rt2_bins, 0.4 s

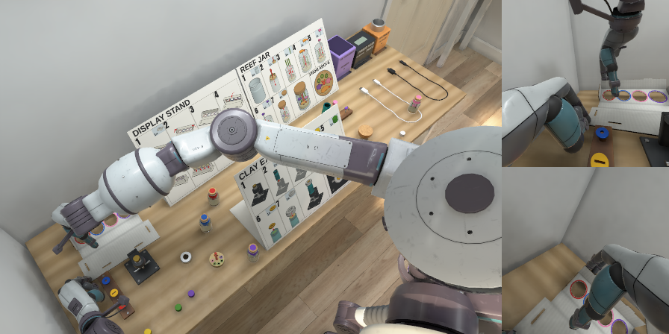R 982 31 64, 0 -1 -100, 95 -32 0, 105, tips 22 -6 153, 30 116 156, 6 122 155. L 897 153 17, 32 -52 -79, -92 3 -39, 0, tips 29 -55 100, 26 -60 154, 8 -54 93. Base. Camera 311 347 1185, 18 -53 -83, -95 -32 0

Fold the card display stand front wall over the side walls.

0 118 135 107 128 128 128 24 128 128 128 128 133 127 128 128 128 128 128 128 128 128 128 255 128 128 128 128 127 128 128 128 128 128 128 128
